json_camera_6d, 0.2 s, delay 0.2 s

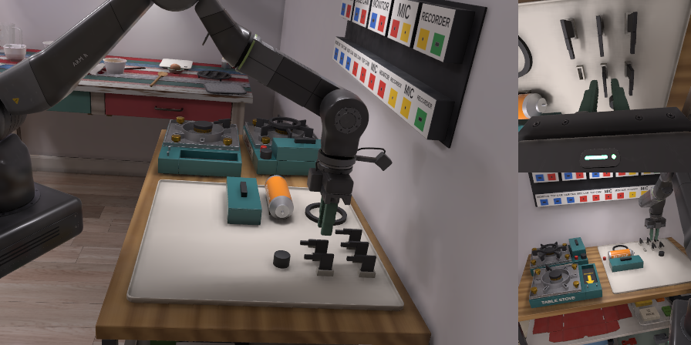R 129 103 949, -9 92 39, 7 40 -92, 20. Base. Camera 532, 10 -92 -39
{"arm": {"position": [0.129, 0.103, 0.949], "rotation": [0.993, 0.057, 0.105, 0.074, 0.395, -0.916], "gripper": 0.020}, "base": [0.000, 0.000, 0.000]}

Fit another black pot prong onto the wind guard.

{"arm": {"position": [0.128, 0.109, 0.952], "rotation": [0.993, 0.057, 0.105, 0.074, 0.395, -0.916], "gripper": 0.020}, "base": [0.000, 0.000, 0.000]}
